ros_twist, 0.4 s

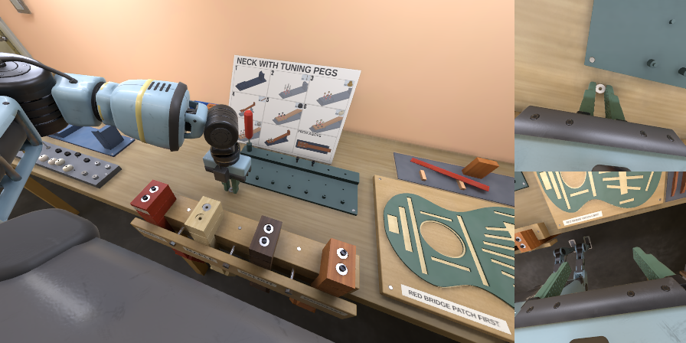R 291 -365 302, 0 0 -100, 0 -100 0, 110. L 471 210 12, -1 0 -100, 0 -100 0, 16. Base. Head 20 48. Camera 188 27 448, 63 23 -74, 34 -94 0

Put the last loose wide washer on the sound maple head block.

right_twist: {linear: {x: 0.000, y: 0.000, z: 0.000}, angular: {x: 0.00, y: 0.00, z: 0.00}}
right_gripper: {position: 0.110}
left_twist: {linear: {x: 0.000, y: 0.001, z: 0.056}, angular: {x: -0.01, y: -0.01, z: 0.00}}
left_gripper: {position: 0.000}
cmd_vel: {linear: {x: 0.000, y: 0.000}, angular: {z: 0.000}}
head: {pan: 0.00, tilt: 0.00}
